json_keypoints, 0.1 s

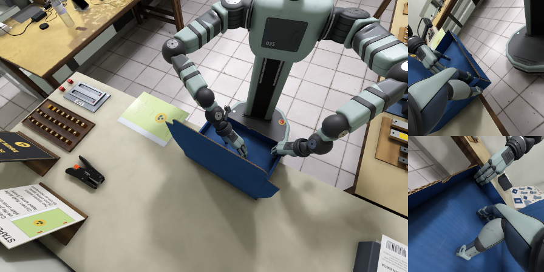R 508 -70 813, 3 2 -100, 36 93 3, 81, tips 12 -7 103, 17 89 104, 3 90 106, -10 90 102. L 489 127 829, 3 18 -98, 20 96 18, 5, tips 13 -45 103, 18 -61 105, 4 -62 105, -10 -64 102. Base. Camera 887 -30 1606, -44 -21 -87, -31 95 -6
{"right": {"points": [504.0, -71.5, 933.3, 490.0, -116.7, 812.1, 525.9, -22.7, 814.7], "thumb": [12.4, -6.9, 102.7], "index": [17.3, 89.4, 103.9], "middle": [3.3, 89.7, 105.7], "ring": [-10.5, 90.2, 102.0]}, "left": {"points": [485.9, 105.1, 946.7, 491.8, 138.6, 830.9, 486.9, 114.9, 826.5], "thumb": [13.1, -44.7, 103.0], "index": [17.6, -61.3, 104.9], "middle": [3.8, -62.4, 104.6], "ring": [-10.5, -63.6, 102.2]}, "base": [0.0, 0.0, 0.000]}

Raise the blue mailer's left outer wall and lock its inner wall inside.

{"right": {"points": [503.2, -72.2, 910.6, 486.1, -118.7, 792.6, 517.5, -35.7, 788.8], "thumb": [10.0, -5.5, 102.8], "middle": [4.4, 71.7, 109.0], "ring": [-10.4, 90.4, 102.0]}, "left": {"points": [486.2, 97.3, 942.5, 493.5, 136.6, 828.9, 489.7, 117.6, 823.9], "thumb": [17.0, -69.3, 88.0], "index": [17.1, -45.9, 100.8], "middle": [3.9, -51.1, 101.5], "ring": [-10.2, -57.3, 101.0]}}
